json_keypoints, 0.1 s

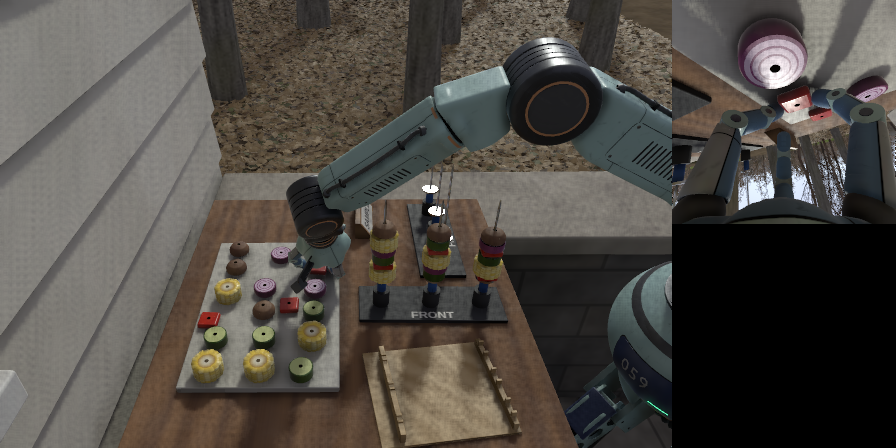R 449 -408 32, -25 -47 -85, 24 -88 42, 43, tips 0 -9 146, 36 21 147, -33 19 147. Base. Camera 724 313 656, -31 -76 -57, -92 38 -1
{"arm": {"points": [479.0, -352.1, 133.6, 441.3, -380.8, 18.9, 456.2, -436.2, 45.2], "thumb": [0.0, -9.2, 146.2], "index": [36.0, 21.4, 146.7], "middle": [-32.6, 18.6, 146.8]}, "base": [0.0, 0.0, 0.000]}

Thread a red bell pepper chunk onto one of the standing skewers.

{"arm": {"points": [475.0, -352.0, 159.4, 440.5, -381.9, 44.4, 455.7, -434.9, 69.5], "thumb": [0.0, -8.4, 145.8], "index": [33.8, 19.9, 146.5], "middle": [-32.9, 18.6, 146.9]}, "base": [-0.1, -0.1, 0.000]}
